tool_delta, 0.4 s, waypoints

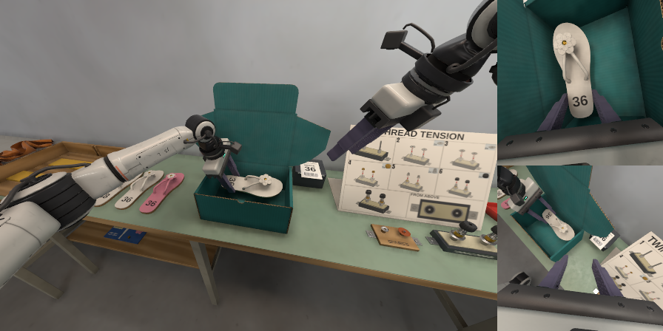R 228 195 345, -21 88 42, 89 0 45, 60. L -56 405 481, 27 93 27, -21 33 -92, 59. Base. Head 4 34. Camera 469, 0 57 82, 100 0 0

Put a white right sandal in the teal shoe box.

R500500500 L494510530500500499517 B500500500 E501500
